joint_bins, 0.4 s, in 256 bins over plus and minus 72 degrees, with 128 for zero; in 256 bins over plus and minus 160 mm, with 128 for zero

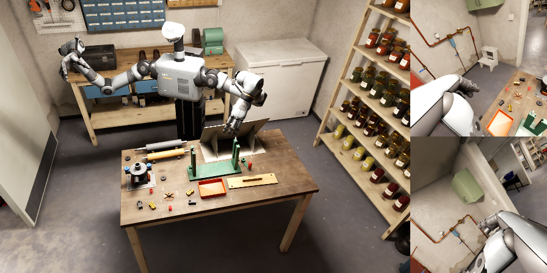R joints 25 55 47 100 -95 88 -121, 486 -381 629, 43 85 -29, 89 -45 1, 96, tips 17 -13 122, 29 106 123, 6 107 125, -18 107 121. L joints 10 76 34 112 95 -100 32, 463 417 470, -11 -33 -94, -99 0 12, 96, tips 17 13 122, 29 -106 123, 6 -107 125, -18 -107 121. Torso joints 745. Base. Camera 1479 591 1288, -72 -21 -66, -29 96 1

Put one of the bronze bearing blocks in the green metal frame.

128 128 128 128 128 128 128 255 128 128 128 128 128 128 128 128 128 128 128 128 128 128 128 128 128 128 128 255 128 128 128 128 128 128 128 128 128 128 128 128 128 127 128 105
